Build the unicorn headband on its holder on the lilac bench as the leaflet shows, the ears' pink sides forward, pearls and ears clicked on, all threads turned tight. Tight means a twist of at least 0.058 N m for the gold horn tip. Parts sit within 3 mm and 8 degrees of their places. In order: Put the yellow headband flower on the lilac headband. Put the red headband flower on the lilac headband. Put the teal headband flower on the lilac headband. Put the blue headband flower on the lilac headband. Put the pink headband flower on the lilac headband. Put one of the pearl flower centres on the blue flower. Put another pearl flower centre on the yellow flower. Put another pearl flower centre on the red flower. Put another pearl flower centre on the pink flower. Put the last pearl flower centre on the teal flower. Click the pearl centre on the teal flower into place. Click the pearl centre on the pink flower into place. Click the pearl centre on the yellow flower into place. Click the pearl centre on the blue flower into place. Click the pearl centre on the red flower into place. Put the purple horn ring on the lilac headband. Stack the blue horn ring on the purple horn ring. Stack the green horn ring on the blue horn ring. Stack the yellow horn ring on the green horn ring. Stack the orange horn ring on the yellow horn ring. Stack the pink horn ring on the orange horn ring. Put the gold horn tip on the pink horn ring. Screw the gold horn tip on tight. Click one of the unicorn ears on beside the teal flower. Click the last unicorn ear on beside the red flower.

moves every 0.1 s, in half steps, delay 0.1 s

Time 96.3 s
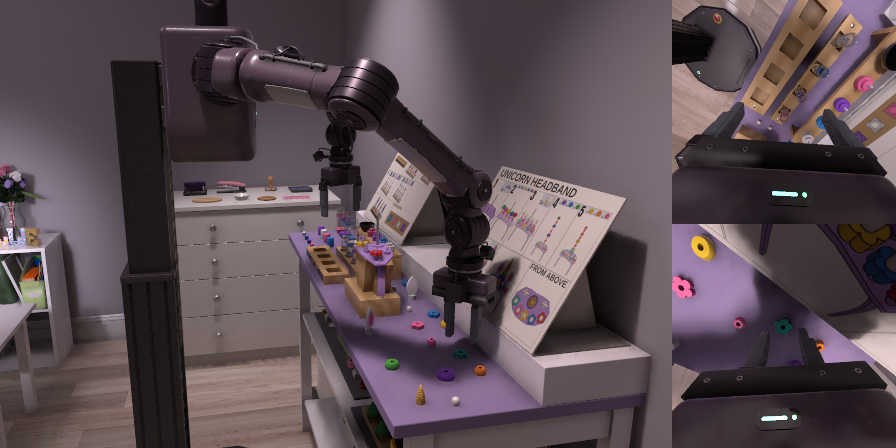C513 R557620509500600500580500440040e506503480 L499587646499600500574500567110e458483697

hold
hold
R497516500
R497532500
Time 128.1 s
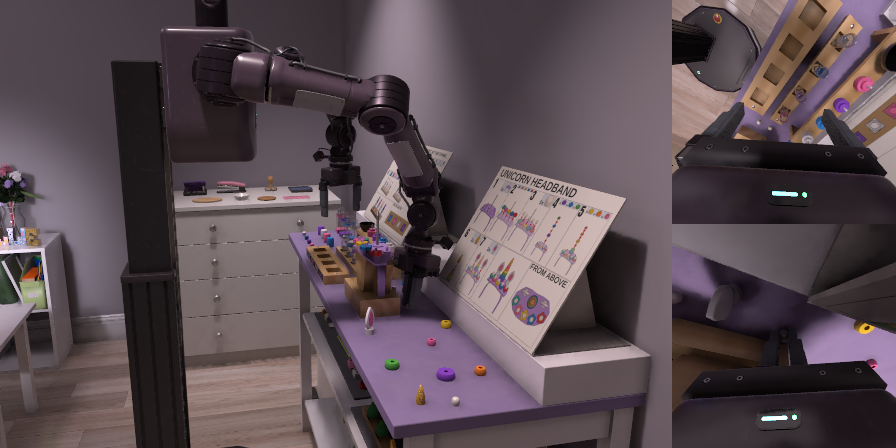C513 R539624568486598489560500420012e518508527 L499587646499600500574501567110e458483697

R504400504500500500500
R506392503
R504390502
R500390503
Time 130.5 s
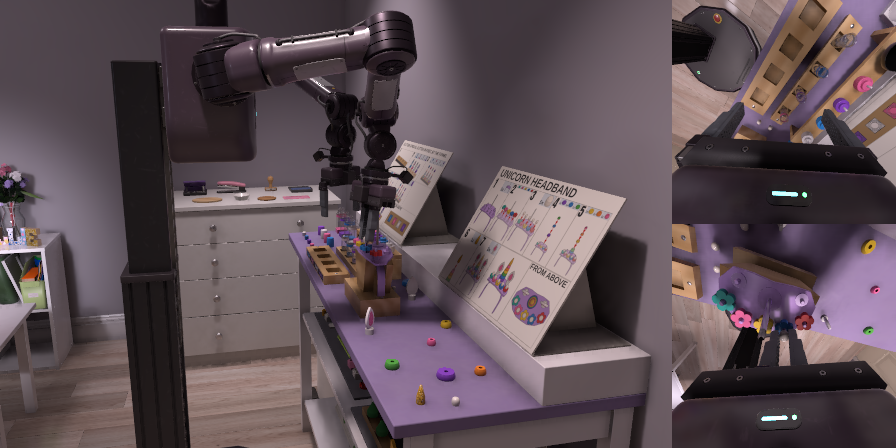C513 R513587571486598490557500418012e518481514 L499587646499600500574501567110e458483697

R497506497500500500510
R497502497500500500508
hold
hold
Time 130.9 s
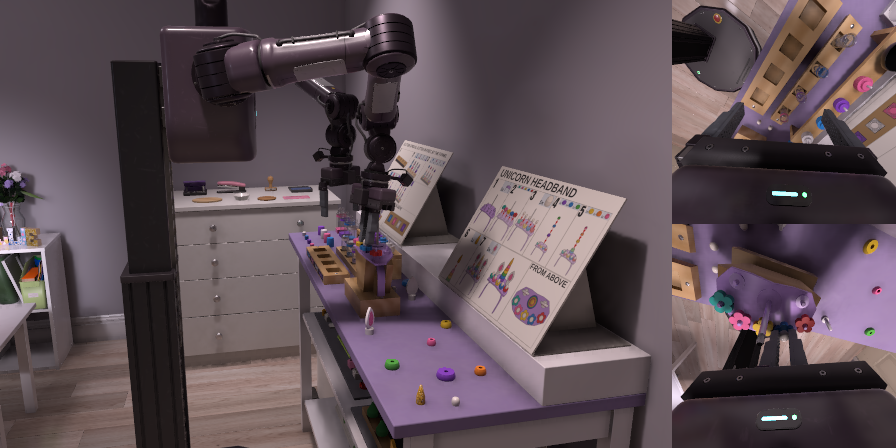C513 R513588571486598490557500418012e519482514 L499587646499600500574501567110e458483697

hold
hold
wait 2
R499476499
R499450499500500500506
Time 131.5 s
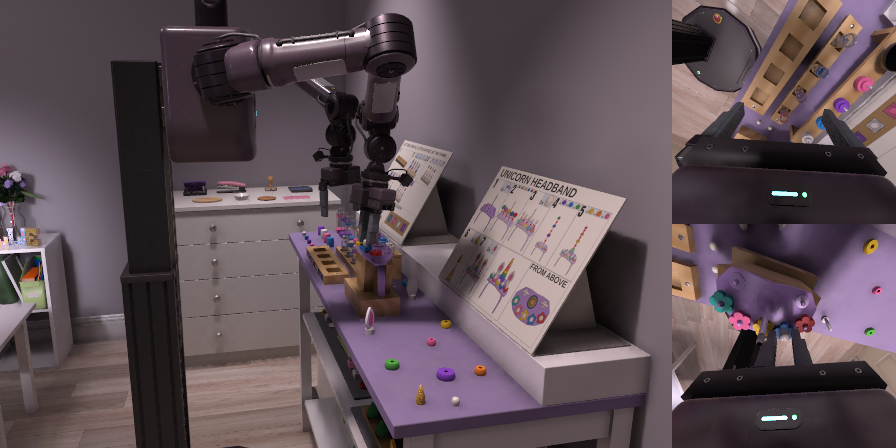C513 R513588571486598490557500418020e519482514 L499587646499600500574501567110e458483697

R501426504500498500500e490454495
R508412515501494499500e484432512
R524426541503484497500e484434542
R538450565503476497500
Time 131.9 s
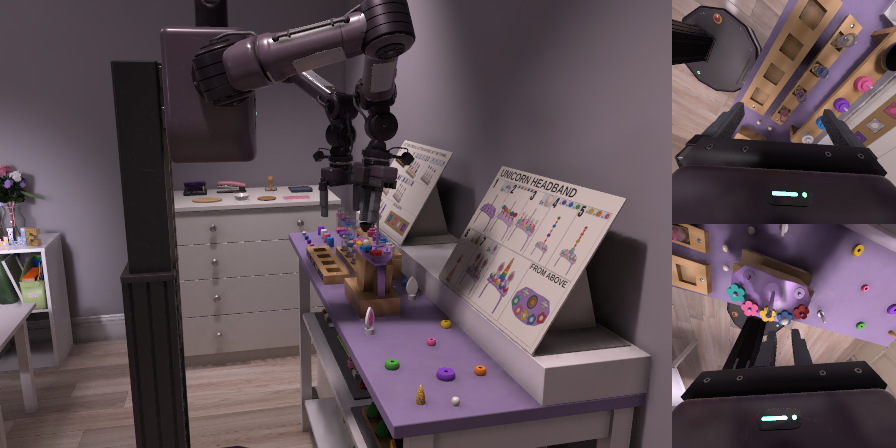C513 R514573573486599490558500419020e516472513 L499587646499600500574501567110e458483697

R549476580503472497500
R554494586504470496500
R551508583506470495500
R545520576506470495500
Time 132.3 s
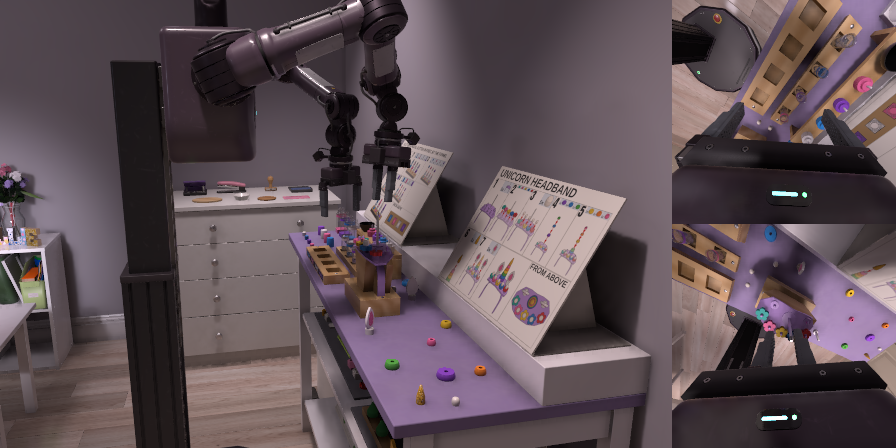C513 R525567590491599490574500433026e514467530 L499587647499600500574501567110e458483697

R533548557504478496500
R521578535503486497500
R511596515503492497500
R503604500
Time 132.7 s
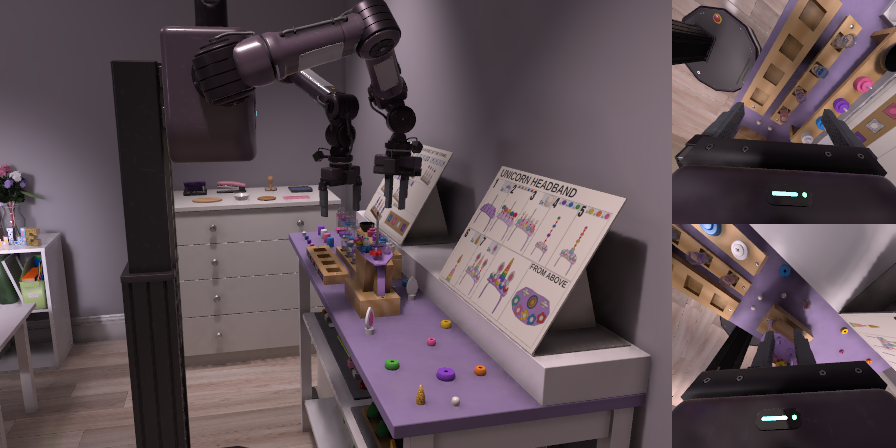C513 R533577604494599492584500446026e513474545 L499587647500600500574500567110e458483697

R497604494501500499500
R495602494e504584516
R496602496e497596511
R495598494e492600512
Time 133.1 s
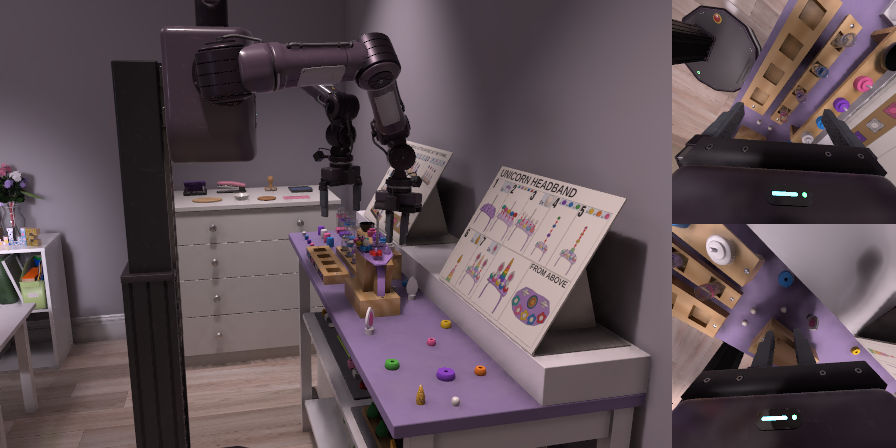C513 R534600604495600492585500448026e514490550 L499587646500600500574500567110e458483697

R496580493e488578514
R497556494e487554512
R497528497e491530508
Re496512504
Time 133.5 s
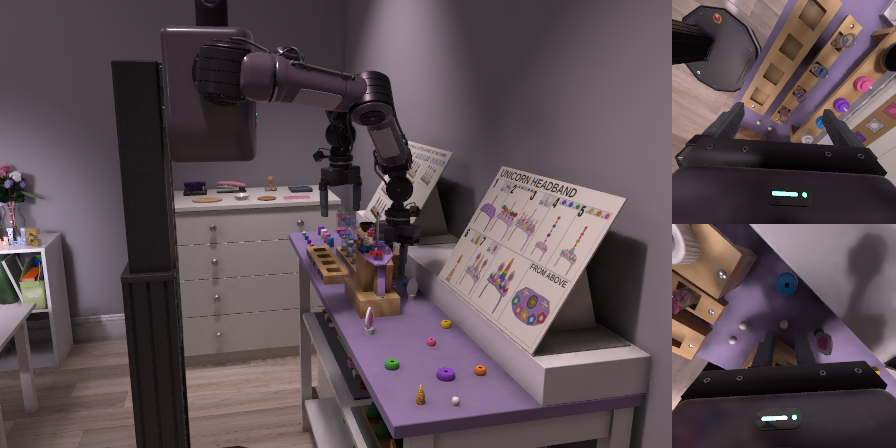C513 R533618603495600492585500447026e512507552 L499587646499600500574501567110e458483697

R497498497
hold
R499502496
R499514496
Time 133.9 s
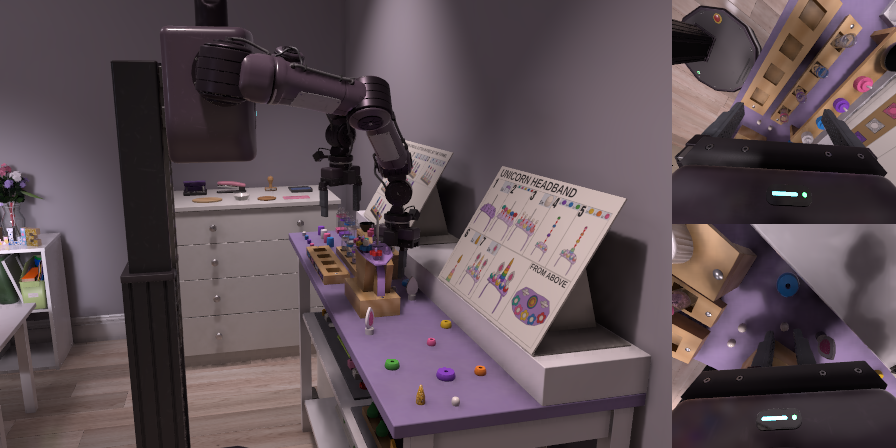C513 R533619603495600492585500448026e512508551 L499587646500600500574500567110e458483697

R496530496
R495536494e485540511
R495534494e484540509
R497520494
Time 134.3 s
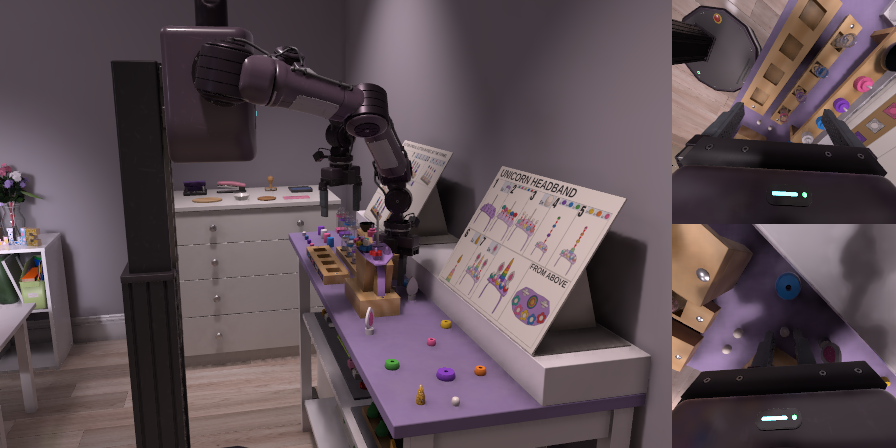C513 R533625603495600492585500448026e510513553 L499587646499600500574501567110e458483697

R499506496
hold
R497498497500500500474
hold
hold
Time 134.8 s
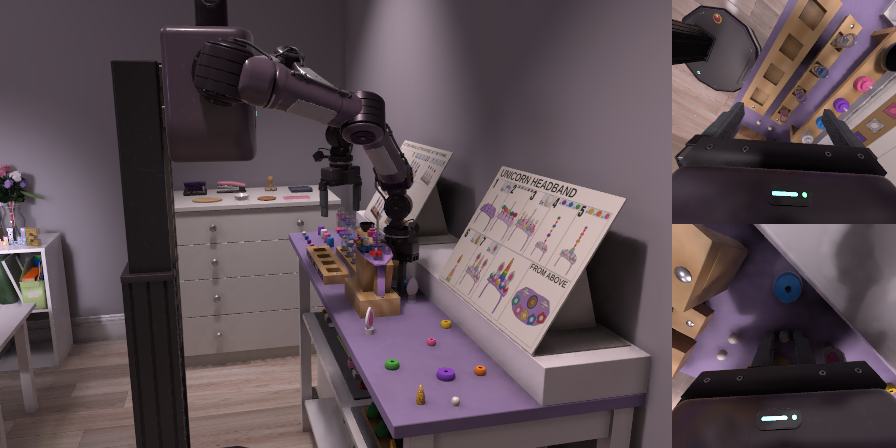C513 R533628603495600492585500447026e509516553 L499587646499600500574500567110e458483697

hold
hold
hold
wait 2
R499474499
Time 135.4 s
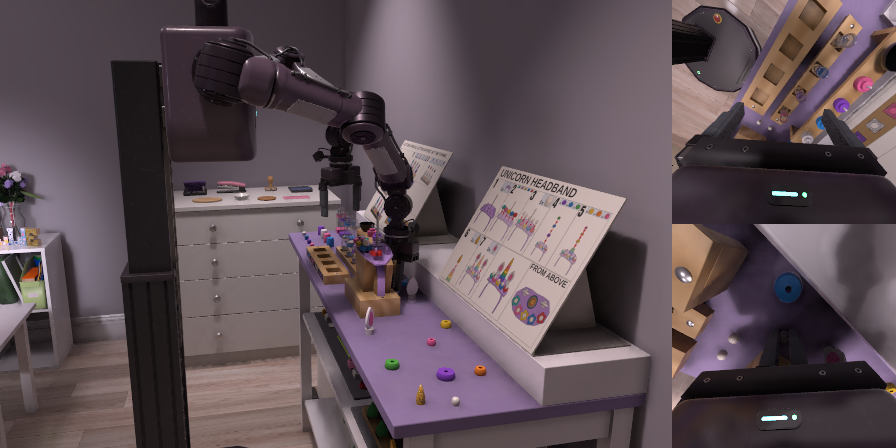C513 R533628603495600492585500447013e509516553 L499587646499600500574501567110e458483697

R500446500
R500418500
R497400500
R500390500
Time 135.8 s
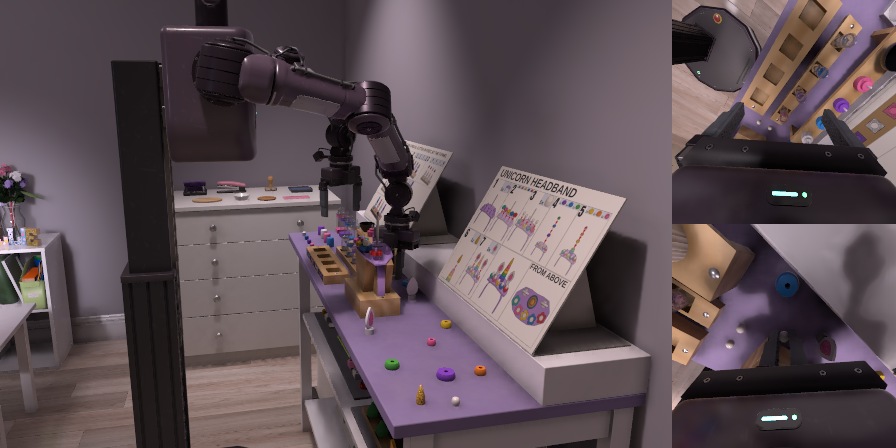C513 R533618603496600493585500448013e513509549 L499587646499600500574501567110e458483697

R500390500
R499392499e508428490
R495394494500498500500e502416490
R478400476500496500500e501414475
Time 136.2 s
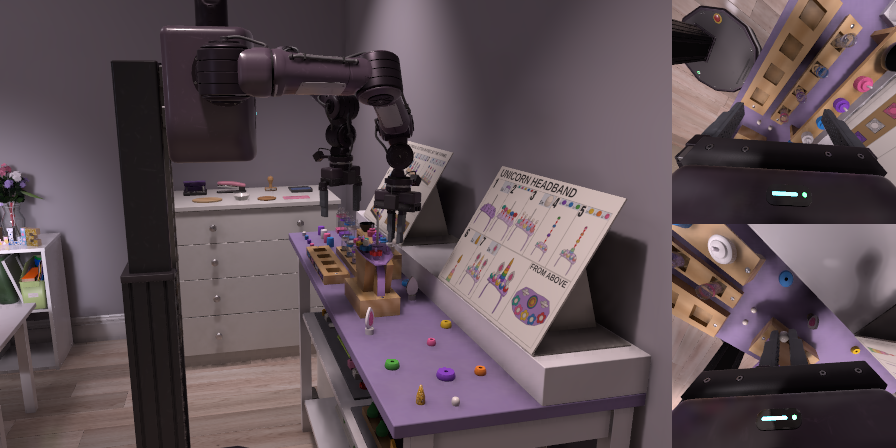C513 R533594604496600493585500447013e516493544 L499587646499600500574501567110e458483697

R461410457499496501500e501420456
R450426440499494501500e498426442
R441442429500492500500e497442432
R435458426500492500500e498464429
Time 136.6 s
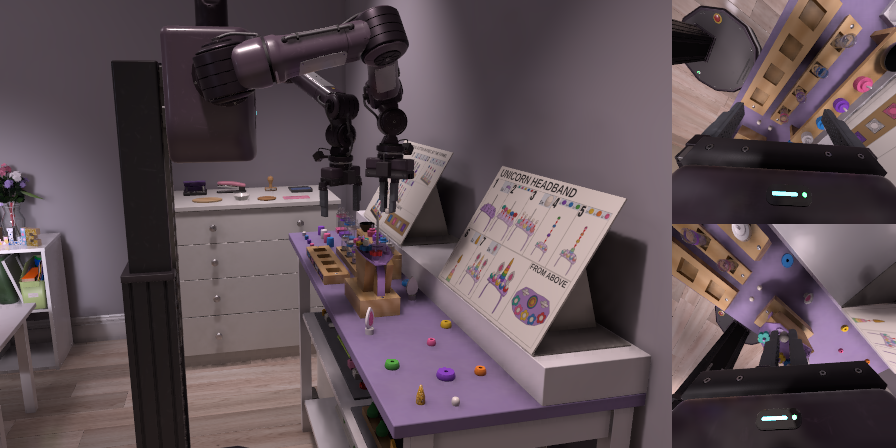C513 R528575598496600492587499450013e516474534 L499587647499600500574501567110e458483697

R438476429500492503500e497482435
R452518444500492503500
R465556462
R480566478500498500500
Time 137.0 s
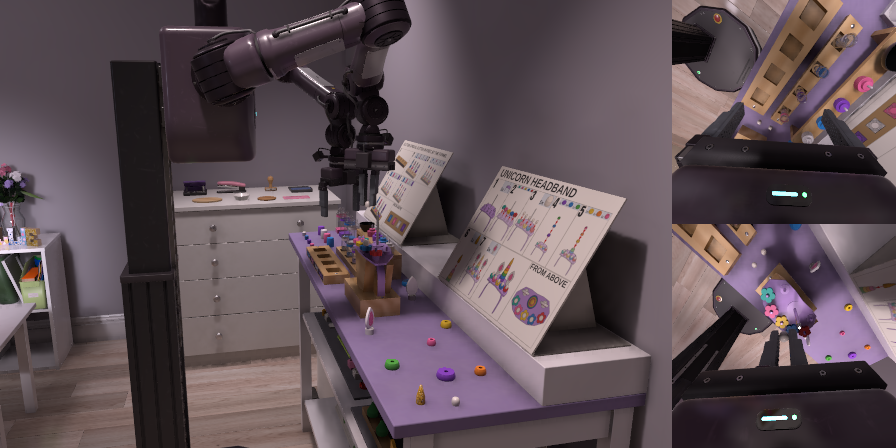C513 R514570582496600492590500456013e516470520 L499587646500600500574500567110e458483697

R492556491
R497532497
hold
R497498497500500500500
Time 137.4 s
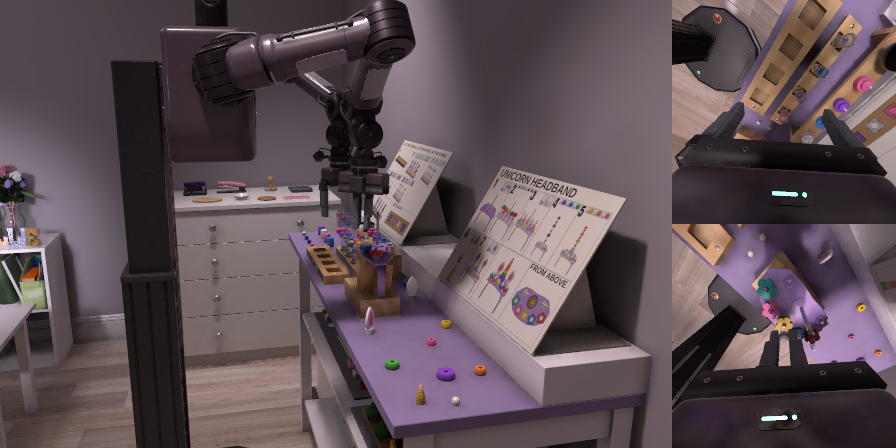C513 R511582579496600492590500457013e518476520 L499587646499600500574501567110e458483697

hold
R499500499
R499510499
R497518497
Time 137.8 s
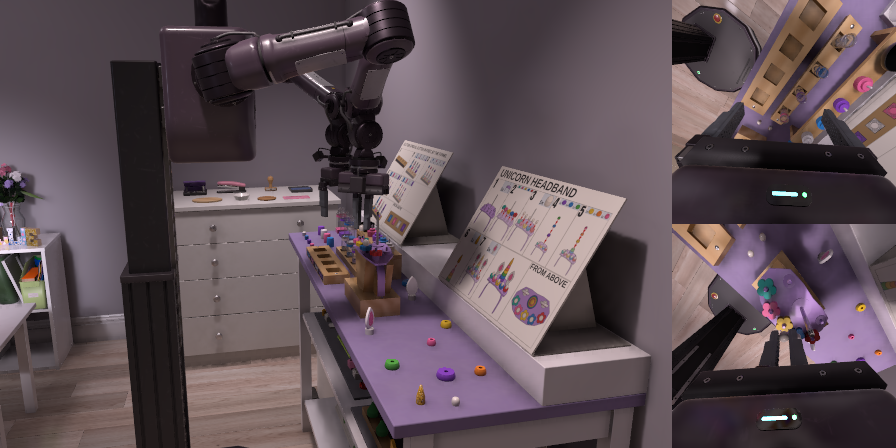C513 R511581579496600492590500457013e518476520 L499587646500600500574500567110e458483697

R497518497
R499516499
R499514499
R497514497
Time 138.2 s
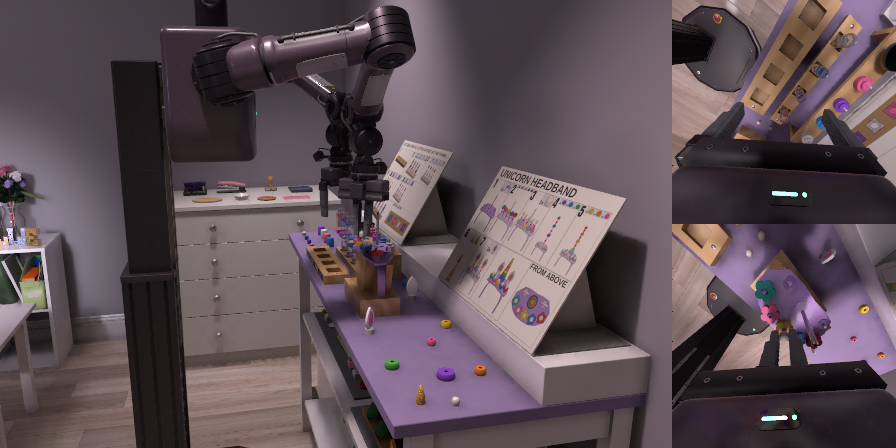C513 R511586579496600492590500457013e518479521 L499587646499600500574501567110e458483697

R497510497
R499504499500500500510
R499502499500500500507
hold
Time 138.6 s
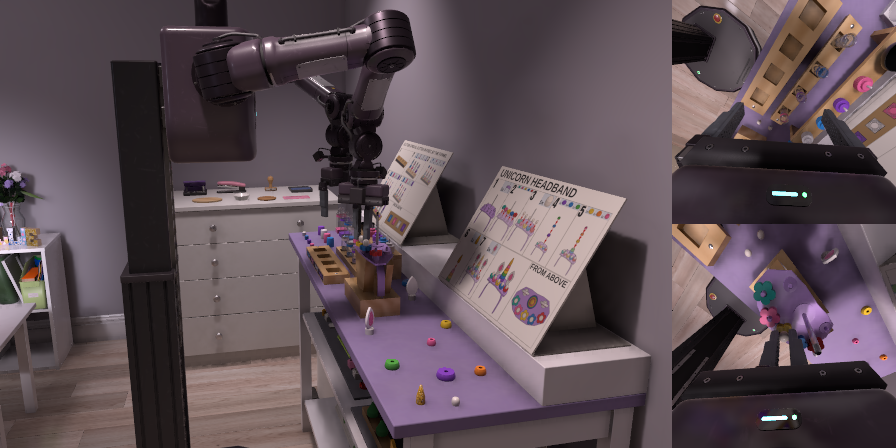C513 R511588579496600492590500457013e519480522 L499587646499600500574501567110e458483697

hold
hold
hold
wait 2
R497476497
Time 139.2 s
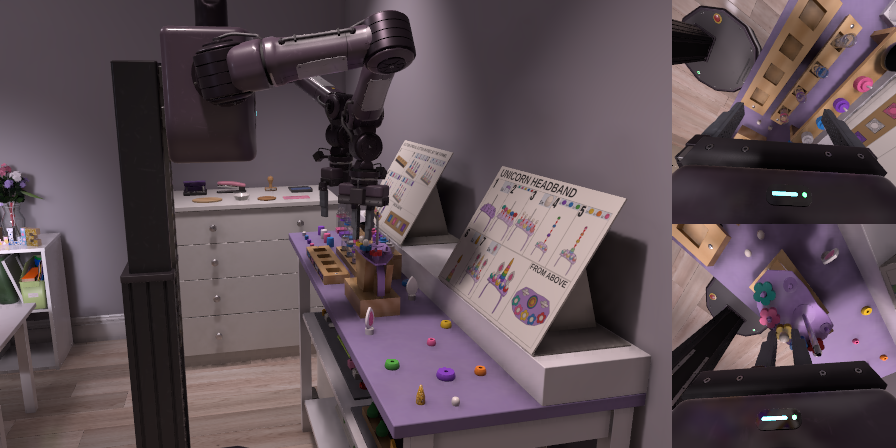C513 R511588579496600492590500457020e519480522 L499587646499600500574501567110e458483697

R499454493500500500506
R505456476
R511472455501500499500e492476453
R519496429e490486436
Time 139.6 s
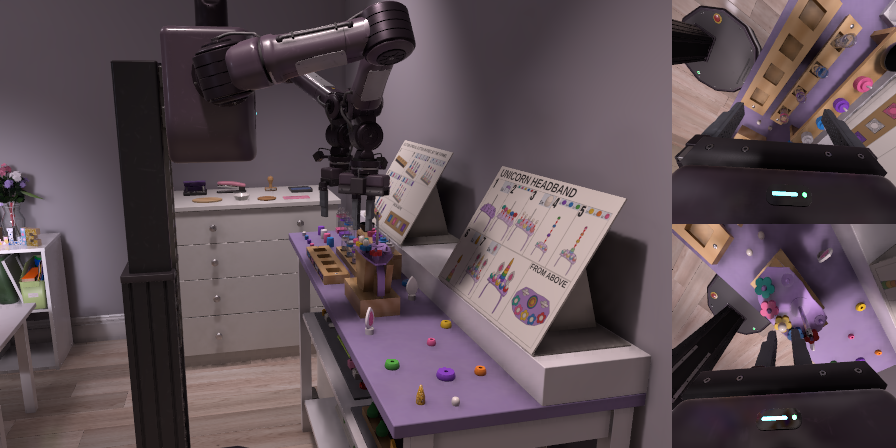C513 R512581577496600492590500457023e518476518 L499587647499600500574501567110e458483697

R527518411e489504420
R530530402503498500500e484512417
R527532402e480510418
R527532405501500499500e475524417
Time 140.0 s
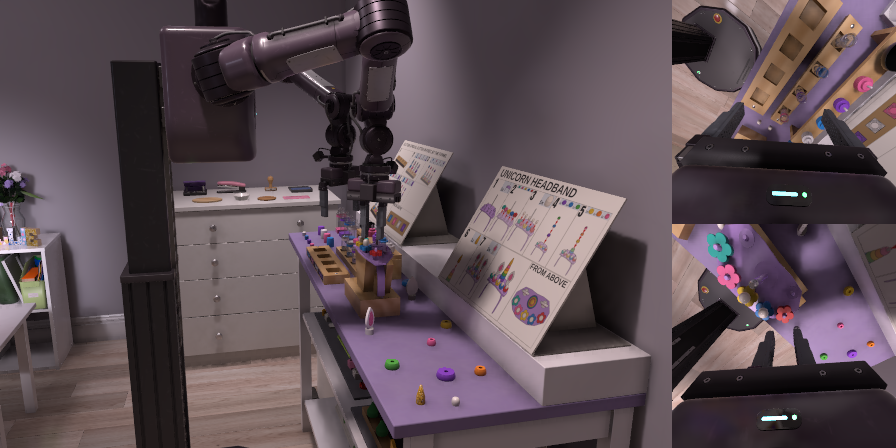C513 R517584559497600493591500458026e515475501 L499587646499600500574501567110e458483697

R527532405501500499500e467548405
R528532404501500499500e460554409
R528532404501500499500e454546417
R527532405501500499500e452542430
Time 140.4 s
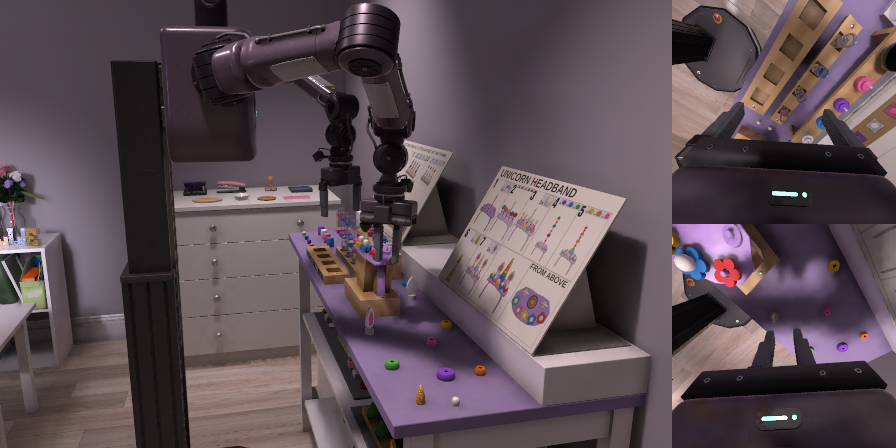C513 R524591538497600495591500458026e507484481 L499587646499600500574501567110e458483697

R527530405501500499500e452538441
R527530405
R528530406501498499500e457522458 Le504500499
R527532405503498497500
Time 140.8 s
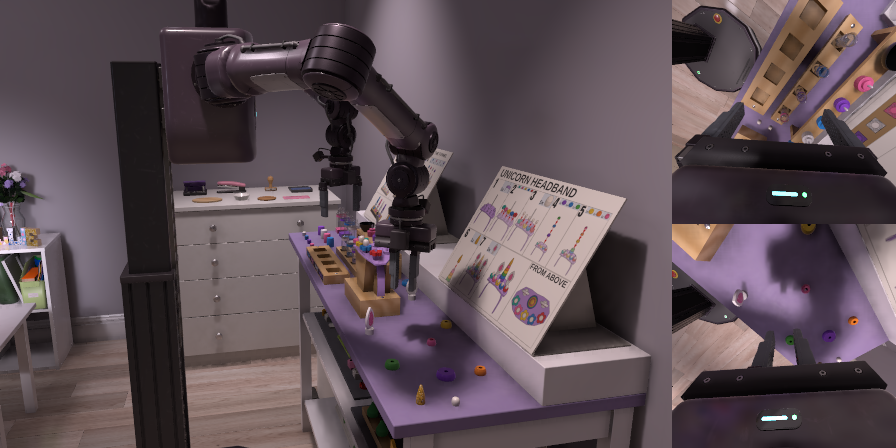C513 R529598519498600496591501458026e495492466 L499587646499600500574500567110e458483697

R527532405
R528530406
R528530406501500499500
R528530406
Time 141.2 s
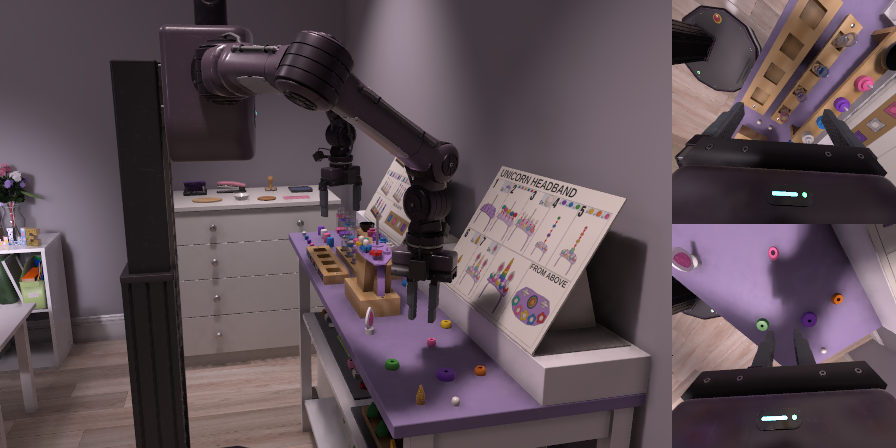C513 R536606495498600498591501459026e488495460 L499587646500600500574500567110e458483697

R527530408501500499500
R527528411
R525530415500500497500
R515532440
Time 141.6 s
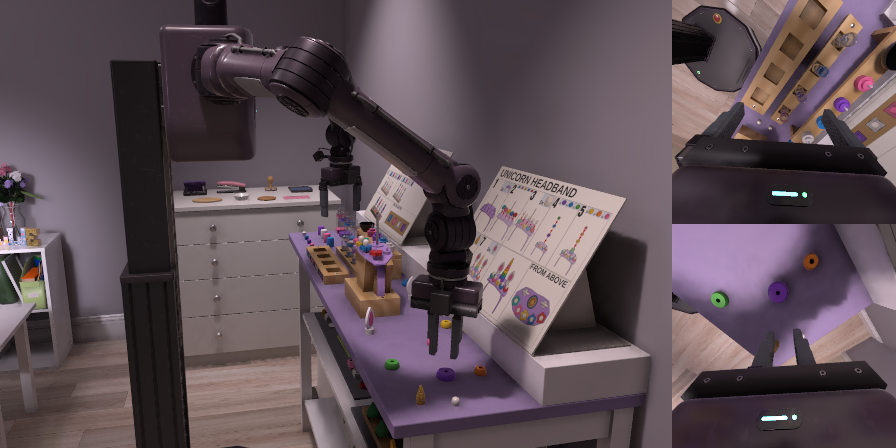C513 R543613474499600499591501459026e486497460 L499587646499600500574500567110e458483697

R509532468501500499500
R503520489
hold
hold
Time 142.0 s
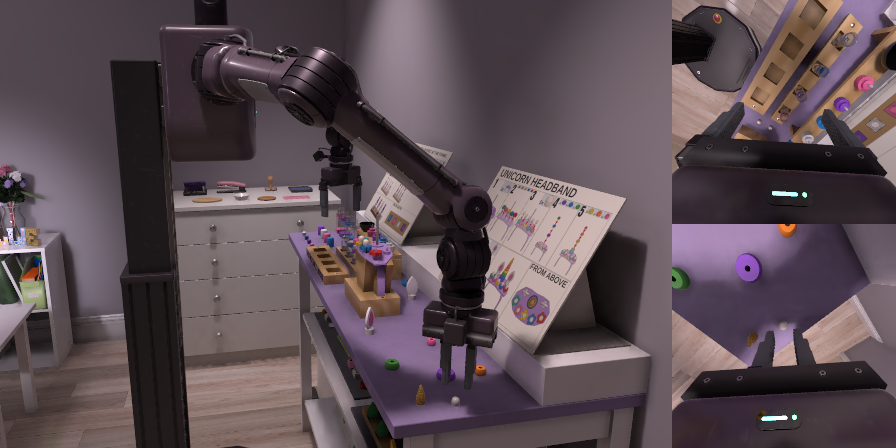C513 R546620465499600500591501459026e489500462 L499587646499600500574500567110e458483697

hold
hold
hold
R498498504
R497496506
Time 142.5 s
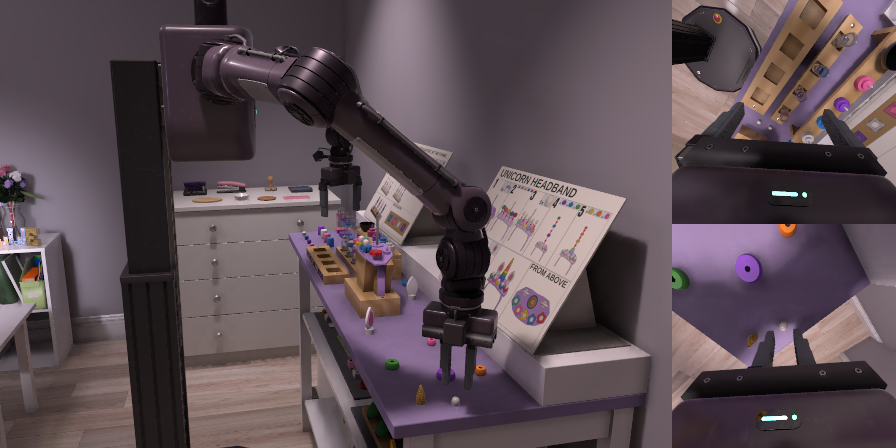C513 R546620465500600500591500459026e489500462 L499587646499600500574500567110e458483697

hold
hold
R499498501
hold
R497506503
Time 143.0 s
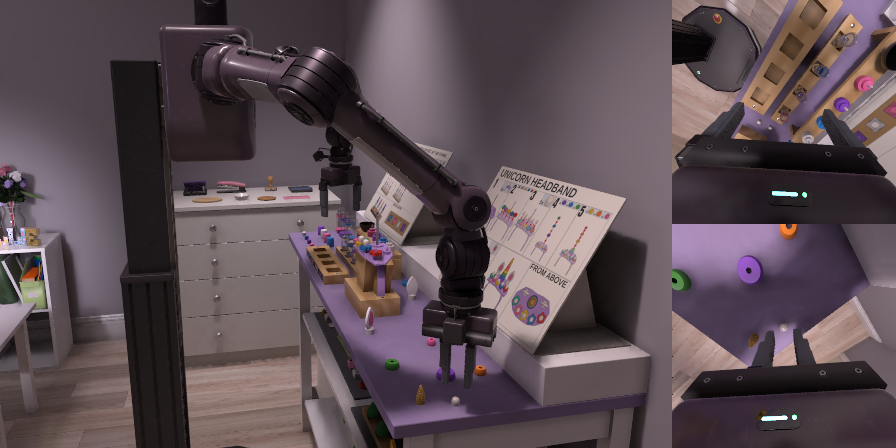C513 R546620465500600500591500459026e489500462 L499587646499600500574500567110e458483697

R497522503
R499534501
R499536501
R497528503
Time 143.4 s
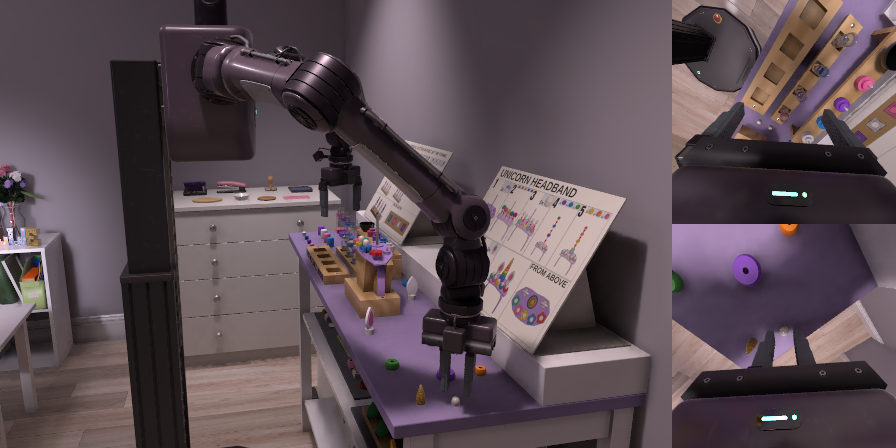C513 R546624465500600500591500459026e491503463 L499587646499600500574500567110e458483697

R497512503
hold
hold
R497498500499500499474
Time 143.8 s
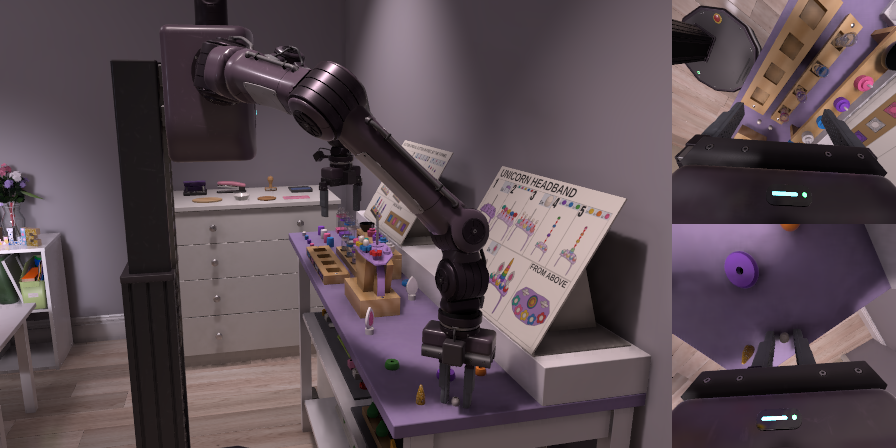C513 R546629465500600500591500459026e492505465 L499587646499600500574500567110e458483697

hold
hold
hold
hold
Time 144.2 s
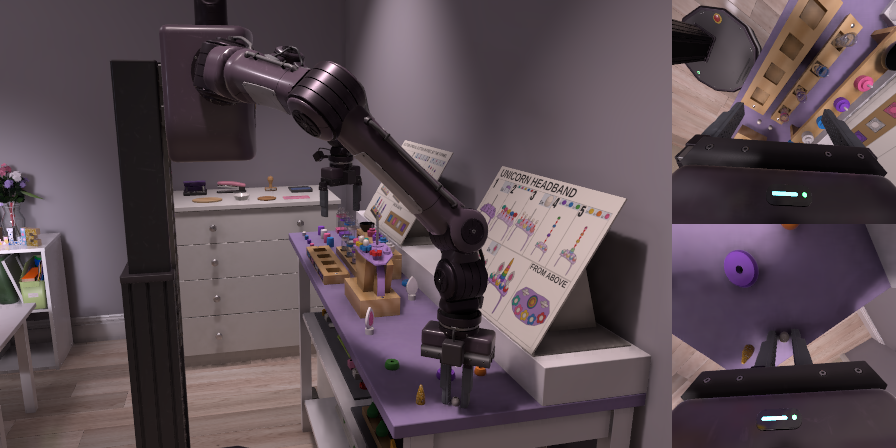C513 R546629465500600500591500459020e492505465 L499587646499600500574500567110e458483697

hold
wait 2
R498478504
R497460511500498500500
R487456536500492500500
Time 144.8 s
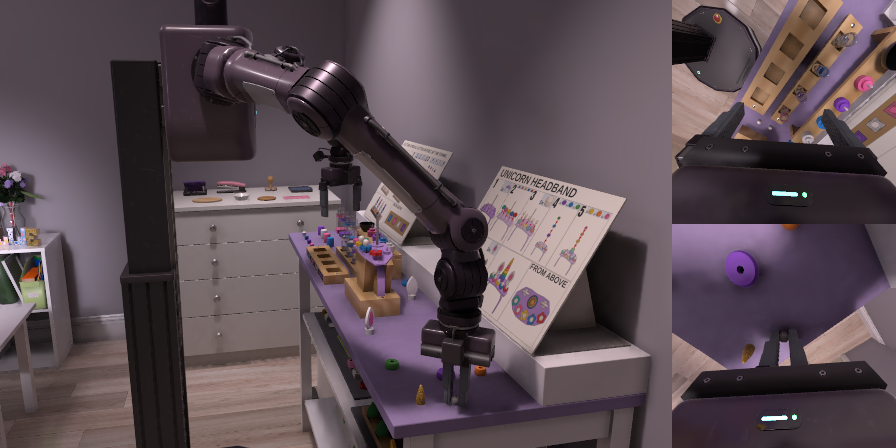C513 R546627466500600500591500459013e491504464 L499587646499600500574500567110e458483697

R479462563500486500500
R474462584500482500500
R472460594500480500500
R473460598500478500500
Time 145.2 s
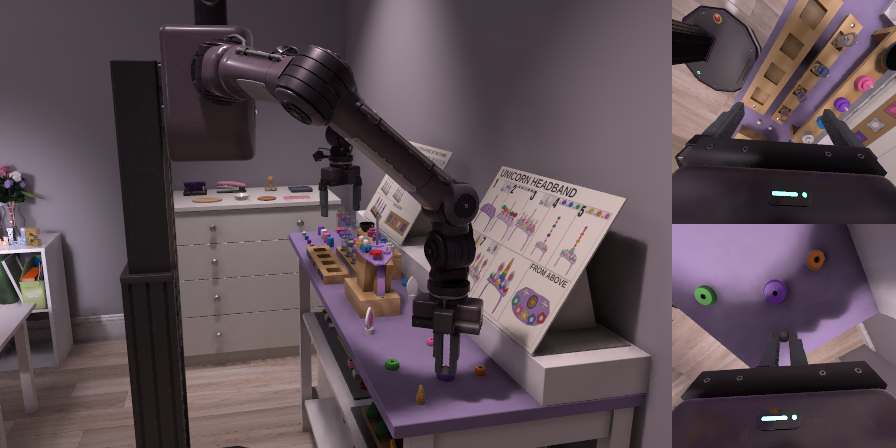C513 R542618478501600500595499468013e488499461 L499587646499600500574500567110e458483697

R471460599501478501500
R470460598500480503500
R470460598499480501500
R470460598500478500500
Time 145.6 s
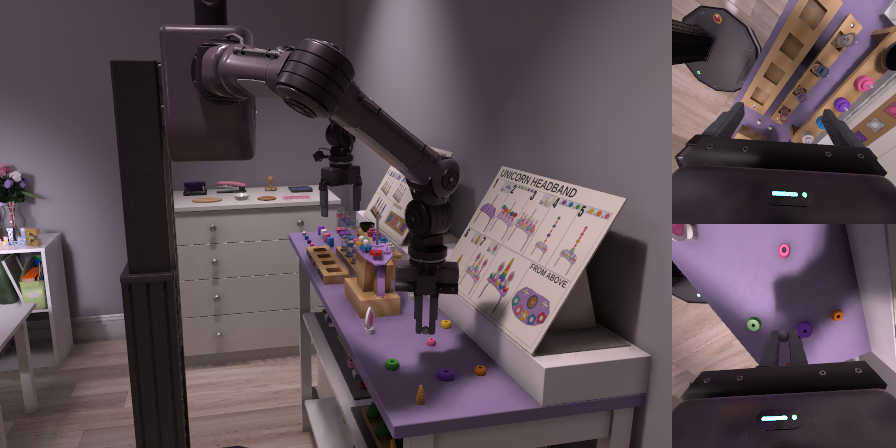C513 R536610499500600500599500483013e489497461 L499587646499600500574500567110e458483697

R470460598500478500500e536488527
R472460596500480500500e542490537
R472460596501480501500e545490543
R470460598501478501500e549486550
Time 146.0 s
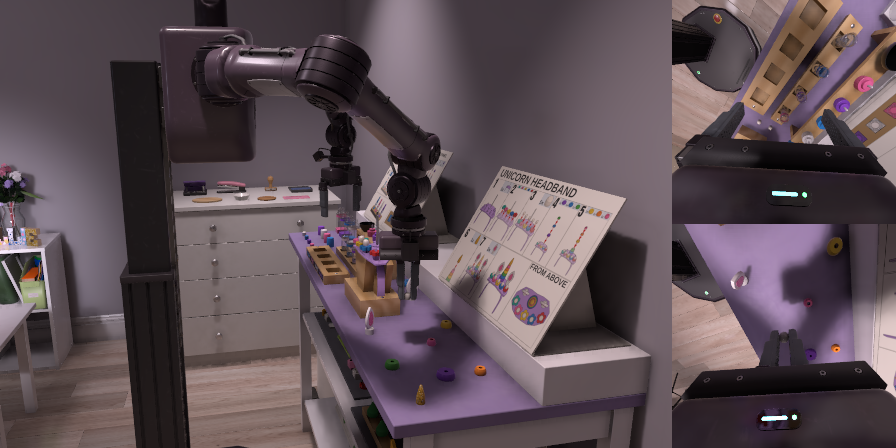C513 R531601521501600499600499500013e496495467 L499587646499600500574500567110e458483697

R472460596500478500500
R472460596500480500500
R472460596500480500500
R472460596500478500500
